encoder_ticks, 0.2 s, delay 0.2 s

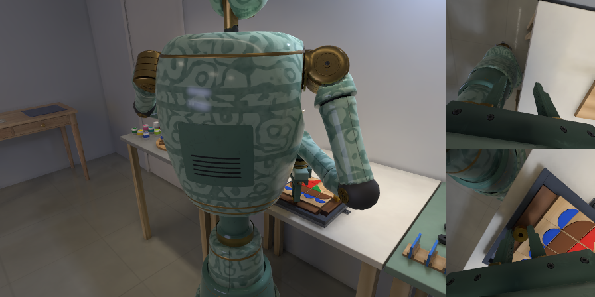R joints -26 20 -24 135 50 -126 151, 166 -187 58, 0 1 -100, 96 27 0, 25. L joints 57 37 -98 123 79 -99 -5, 273 126 86, 1 0 -100, 81 -58 1, 49. Torso joints 451. Base. Camera -775 -186 628, 89 25 -38, 25 -97 -4
1756,2274,1778,3588,2619,609,3761,25,2692,2471,937,3444,2950,918,1995,49,451,0,0,2048

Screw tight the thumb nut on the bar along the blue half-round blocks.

1791,2331,1732,3585,2649,612,3648,38,2692,2469,937,3442,2950,917,1995,49,451,0,0,2048
